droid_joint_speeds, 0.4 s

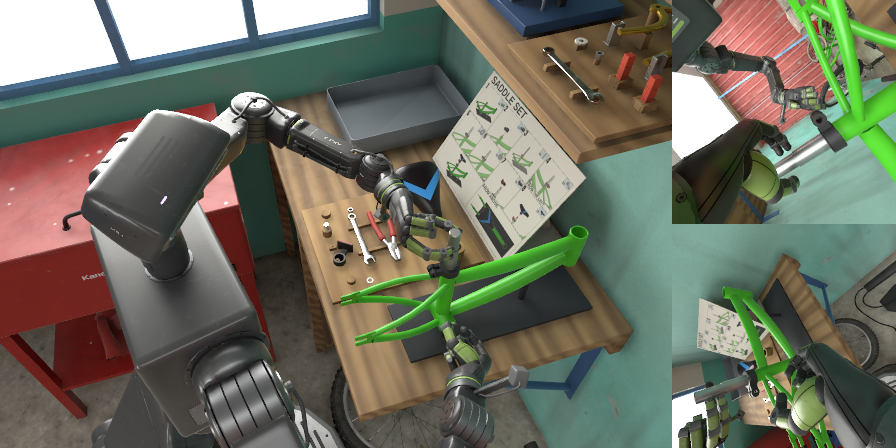R joints 3 60 -15 122 85 -37 105, 437 -164 997, 21 98 2, 63 -12 -76, 14, tips 17 26 106, 17 67 107, 6 44 75, -10 40 66, -21 39 60. L joints 79 39 -95 96 7 33 -19, 501 -48 1073, 61 -79 -1, 79 61 -1, 38, tips 15 -20 124, 25 -73 125, 7 -73 125, -10 -42 58, -22 -41 52. Torso joints 441. Base. Camera 31 -550 1898, 28 59 -75, 88 -47 -5

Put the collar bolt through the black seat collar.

[0.02, -0.01, -0.01, 0.00, -0.02, -0.01, 0.02, 0.89, 0.001, 0.012, -0.002, 0.003, -0.010, 0.000, 0.000, 0.000, 0.000, 0.000, 0.000, 0.000, 0.000, 0.000, 0.000, 0.00, 0.01, 0.00, 0.01, 0.00, 0.00, 0.00, 0.58, 0.000, -0.003, 0.000, -0.001, 0.003, 0.000, -0.002, 0.002, 0.000, 0.000, 0.003, 0.011, 0.000, 0.001, 0.009, 0.000, 0.000, 0.000, 0.000]
